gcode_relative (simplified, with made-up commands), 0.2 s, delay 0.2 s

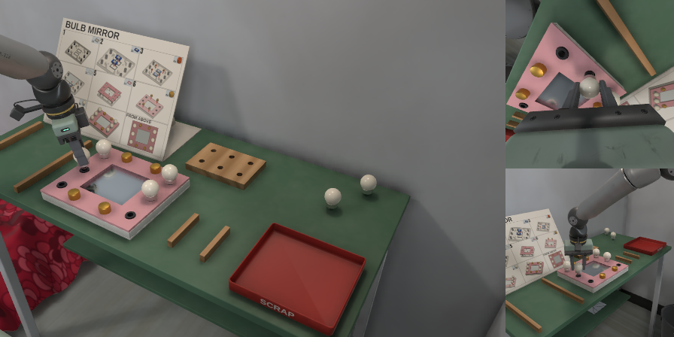R 535 242 74, 13 -12 -98, 67 75 0, 36. Base. Camera -82 -535 702, 72 37 -58, 48 -88 3

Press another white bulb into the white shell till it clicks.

G91 G1 X-0.1 Y-0.1 Z-8.1 A0.0 B0.0 C0.0 S24.7
